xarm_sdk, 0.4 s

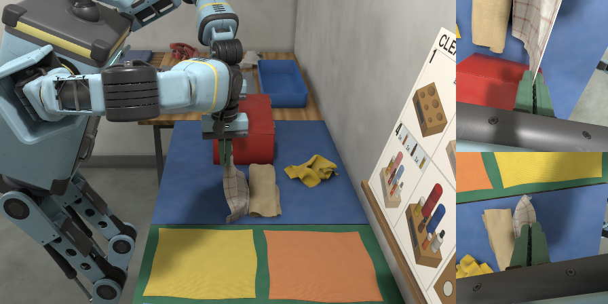R 462 -212 192, 1 -2 -100, -100 -9 -1, 2. L 465 33 193, -1 0 -100, -100 0 1, 2. Base. Camera 473 -1208 769, 0 87 -48, 100 0 0
right.set_servo_cartesian([462.1, -212.1, 192.5, -179.5, -1.0, -84.6])
right.set_gripper_position(18)
left.set_servo_cartesian([465.4, 32.5, 192.9, 179.6, 0.0, -89.9])
left.set_gripper_position(15)
base.move(0.0, 0.0, 0.0)

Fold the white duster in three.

right.set_servo_cartesian([439.1, -213.4, 171.4, -179.6, -1.0, -84.5])
right.set_gripper_position(0)
left.set_servo_cartesian([442.0, 33.3, 172.7, 179.5, 0.1, -89.9])
left.set_gripper_position(0)
base.move(0.1, 0.1, 0.0)
